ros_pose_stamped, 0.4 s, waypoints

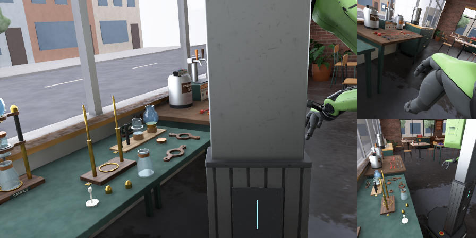R 280 -227 189, 29 30 -91, 95 -18 24, 66, tips 15 6 125, 23 87 126, 6 87 125, -10 40 66. Base. Camera -895 60 595, 94 17 -28, 16 -98 -7
pose: {position: {x: 0.2804, y: -0.2268, z: 0.1888}, orientation: {x: -0.739, y: -0.639, z: -0.211, w: 0.021}}
gripper: {position: 0.0659}
thumb: {thumb_x: 0.0152, thumb_y: 0.0065, thumb_z: 0.1246}
index: {index_x: 0.0234, index_y: 0.0874, index_z: 0.1256}
middle: {middle_x: 0.0060, middle_y: 0.0872, middle_z: 0.1251}
ring: {ring_x: -0.0102, ring_y: 0.0401, ring_z: 0.0657}
base: {forward: 0.0000, left: 0.0000, turn_left: 0.000}

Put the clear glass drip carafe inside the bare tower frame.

pose: {position: {x: 0.2815, y: -0.2270, z: 0.1886}, orientation: {x: -0.740, y: -0.639, z: -0.211, w: 0.020}}
gripper: {position: 0.0663}
thumb: {thumb_x: 0.0153, thumb_y: 0.0062, thumb_z: 0.1246}
index: {index_x: 0.0234, index_y: 0.0873, index_z: 0.1256}
middle: {middle_x: 0.0060, middle_y: 0.0867, middle_z: 0.1252}
ring: {ring_x: -0.0102, ring_y: 0.0396, ring_z: 0.0658}
base: {forward: -0.0859, left: 0.0000, turn_left: 0.001}
